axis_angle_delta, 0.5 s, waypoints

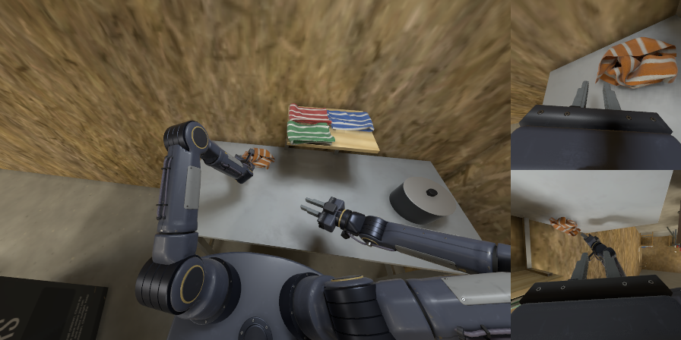R 372 -144 190, 49 78 -40, -86 50 -7, 28. L 658 165 87, 83 19 -52, -12 -86 -50, 27. Base. Head 8 52. Camera 48 9 790, 61 9 -79, 14 -99 0

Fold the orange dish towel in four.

right position: -0.9 0.6 -1.4; rotation: 0.93 0.29 -0.24 5.8
left position: 0.8 0.1 -1.0; rotation: -0.48 -0.14 -0.87 0.1
base: 0.0 0.0 0.0
head: -0.1 0.0
